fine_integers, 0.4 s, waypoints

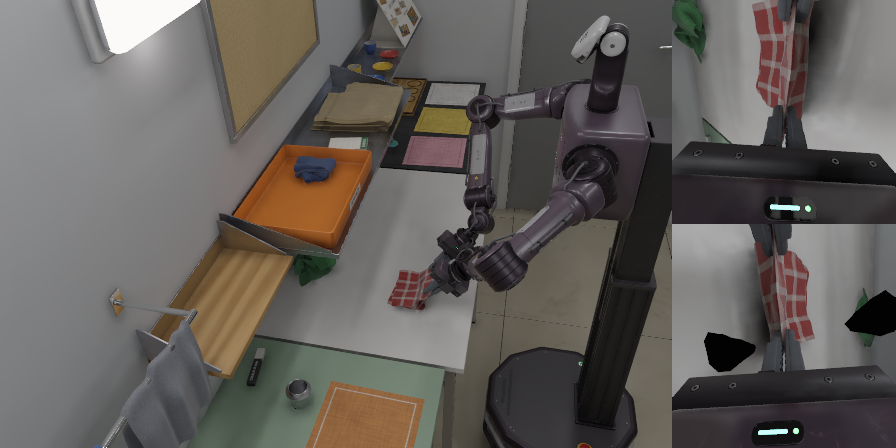R 458 54 67, 63 31 -71, 75 0 67, 3. L 458 161 64, 66 -7 -75, -75 0 -66, 4. Base. Camera 258 1483 1324, 27 -76 -59, -96 -28 -8
45805,5435,6685,17633,19970,10131,304,45838,16123,6440,-17981,18415,-7543,356,0,0,0

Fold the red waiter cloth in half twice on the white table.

43557,5447,4328,17562,19918,10193,0,43640,16091,4147,-17964,18392,-7566,26,6,-1,0
